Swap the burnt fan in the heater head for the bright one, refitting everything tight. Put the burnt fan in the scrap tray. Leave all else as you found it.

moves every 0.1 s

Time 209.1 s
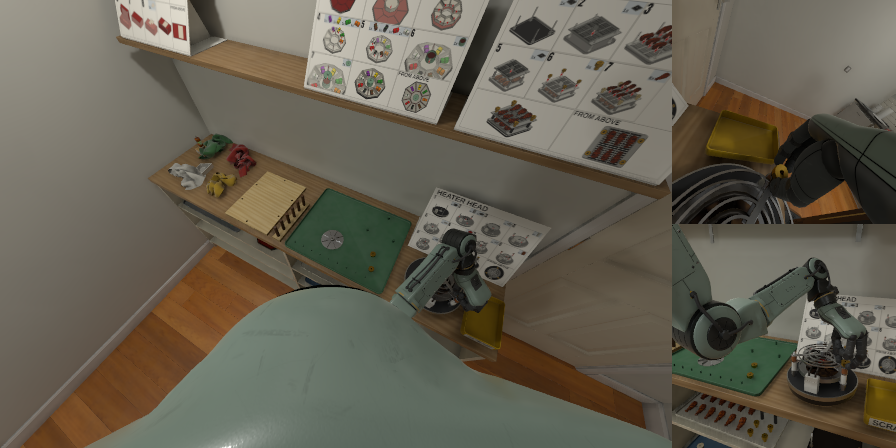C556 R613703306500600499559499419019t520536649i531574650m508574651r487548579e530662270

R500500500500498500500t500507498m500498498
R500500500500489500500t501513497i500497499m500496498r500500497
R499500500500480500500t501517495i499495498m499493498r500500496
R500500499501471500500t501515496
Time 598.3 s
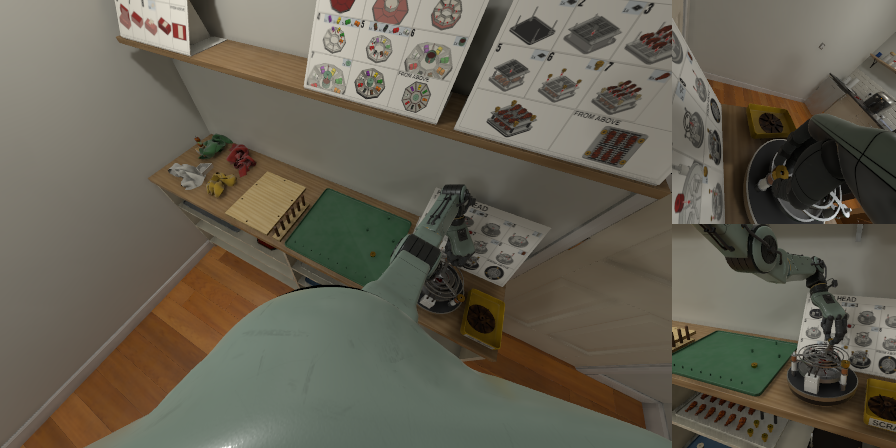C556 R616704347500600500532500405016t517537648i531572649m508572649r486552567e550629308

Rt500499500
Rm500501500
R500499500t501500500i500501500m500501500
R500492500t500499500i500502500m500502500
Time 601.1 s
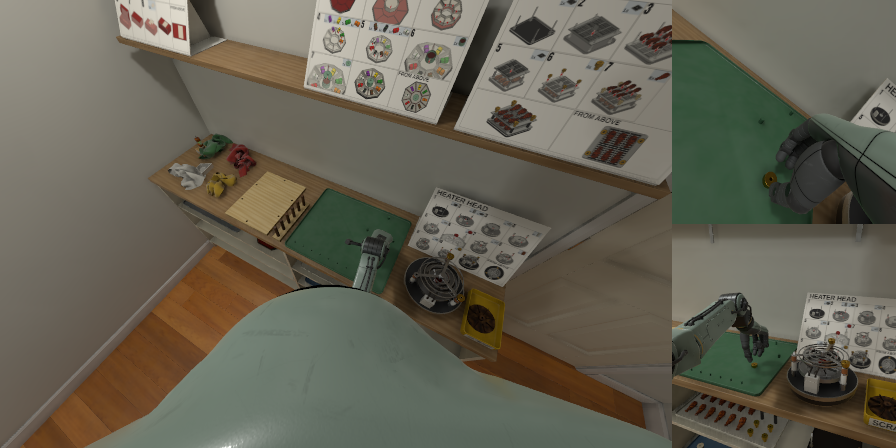C556 R544726364500600500549500587032t519531648i531582650m508581649r486548580e505669254

hold
hold
R500500500500500500500
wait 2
R501507500
R501513499
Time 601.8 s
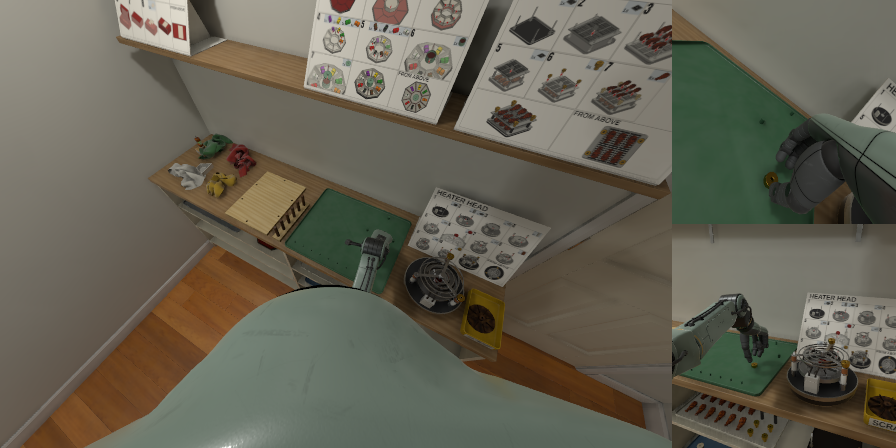C556 R544727364500600500549500587032t519531648i531582650m508581649r486548580e505669254

R501515499
R500515499
R500513500
R500510500
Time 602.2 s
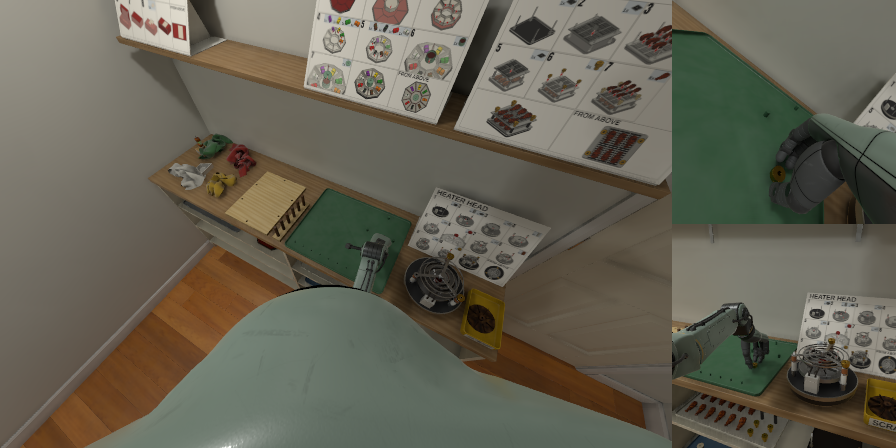C556 R544733364500600500549500587032t519531648i531582650m508581649r486548580e505669254

R500505500
R500502500
hold
hold
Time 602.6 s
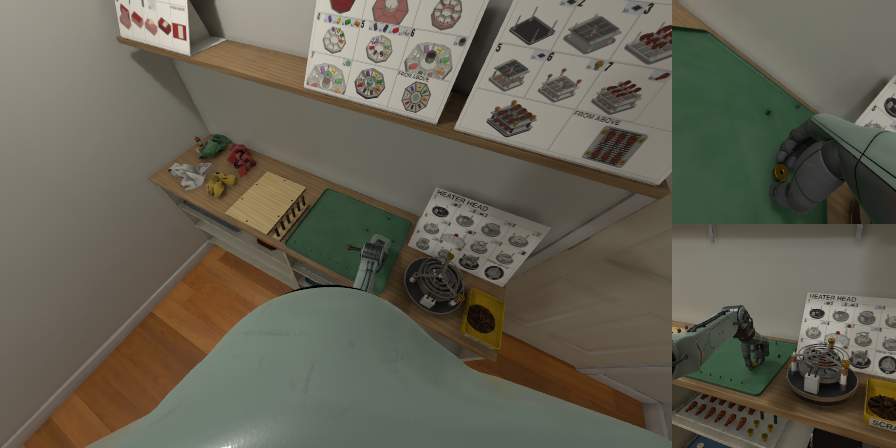C556 R545735364500600500549500587032t519531648i531582650m508581649r486548580e505669254

Rt500501500i500499500m500500501
Rt500504500i500496500m500496500
Rm500496500
Rt500504500i500496500m500495500
Rt500503500i500496500m500496500
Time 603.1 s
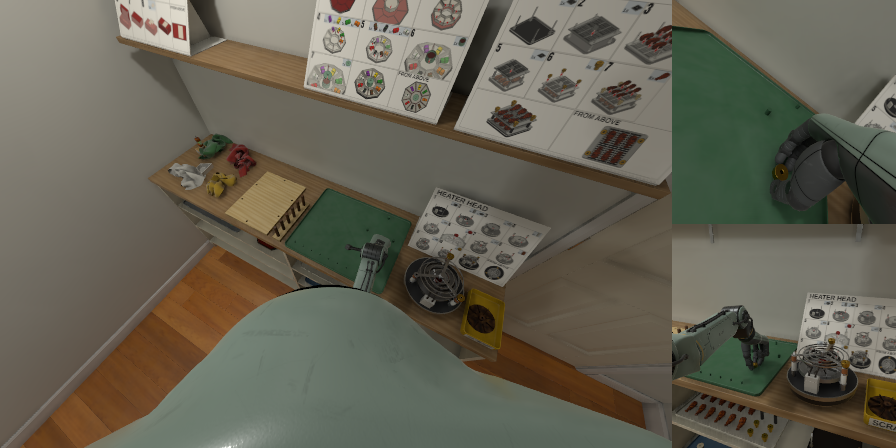C556 R545735364500600500549500587023t519535648i531577650m508577650r486548580e505669254

Rt500503500i500496500m500496500
Rt500503500i500496500m500496500
Rt500499500i500501500m500501500
Rt500505499i500499499m500499499r500500499
Rt501510497i499496499m500496498r500500496
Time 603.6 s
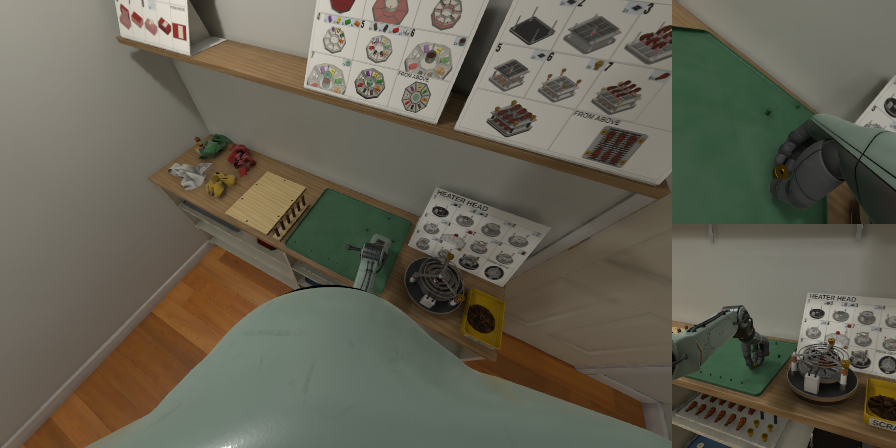C556 R545735364500600500549500587020t520537648i531575649m508575649r486548579e505669254

Rt501514496i499494498m500494497
Rt501512497m500494498r500500496
Ri499493498m500494498r500500497
Rr500500497
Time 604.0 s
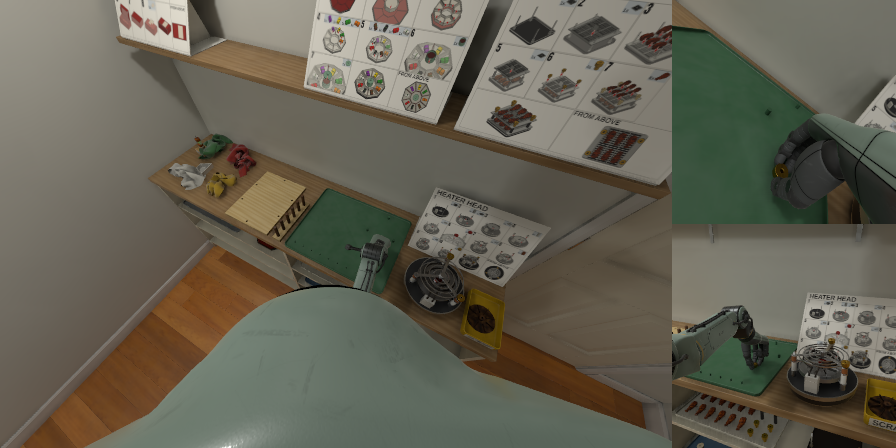C556 R545735364500600500549500587017t520538648i531575649m508574649r487548574e505669254

Rr500501497
R500498500r500501497
R500492500
R500483499r500501497
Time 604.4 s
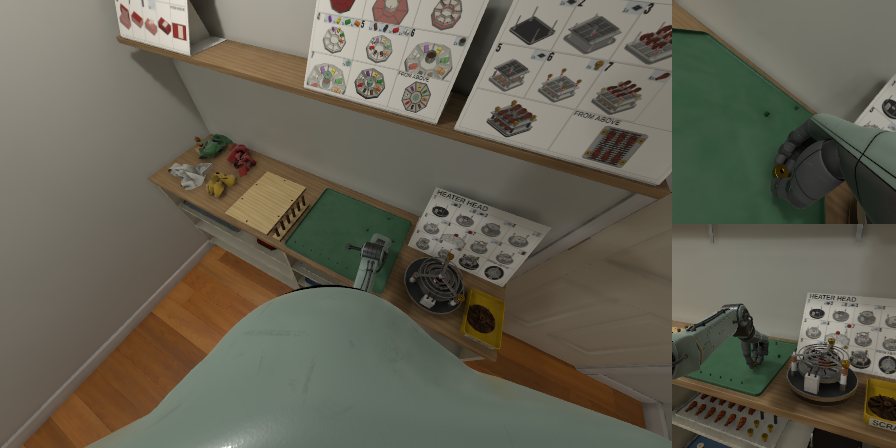C556 R545732364500600500549500587017t520538648i531575649m508574649r486549571e505669254

R503473497500497500500
R507466493500493500500
R513466487500487500500r500501498
R519470481500482500500
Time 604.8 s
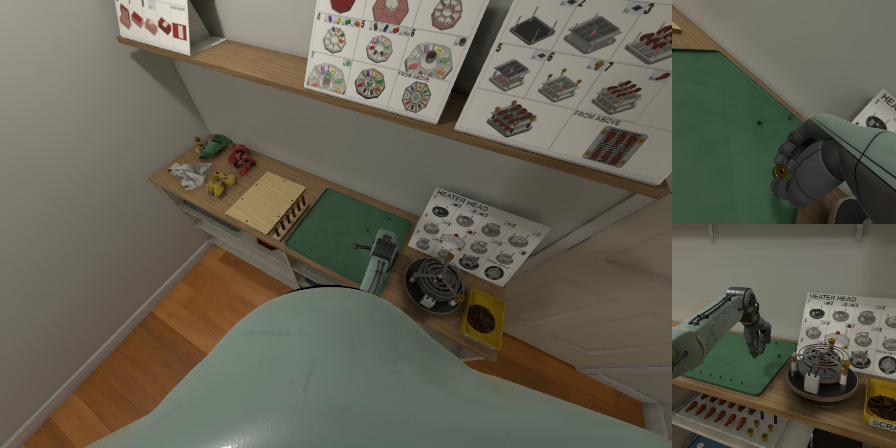C556 R549718359500600501536499593017t520538648i531575649m508574649r486551568e505669252

R522472478499479500500
R524471476499477500500
R526469475499475501500
R528468473499473501500
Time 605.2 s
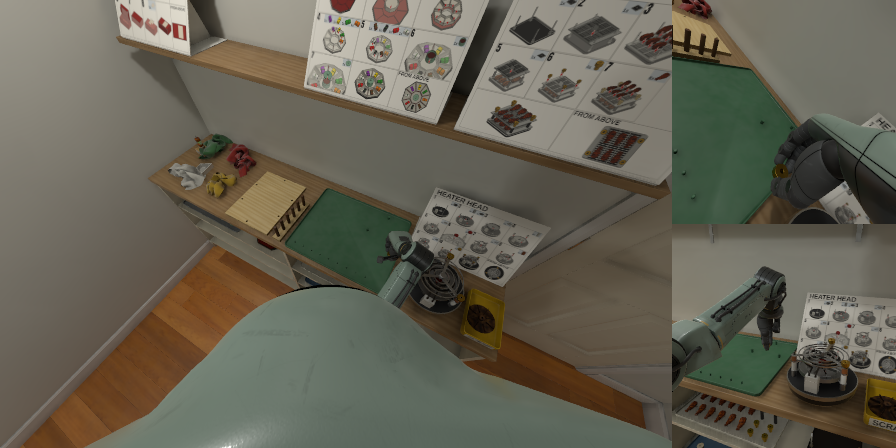C556 R559705349500600501501499600017t520538648i531575650m508574649r486551567e509669253

R530468471499471500500
R533476468499469500500
R534485467499468501500
R530495470499471501500
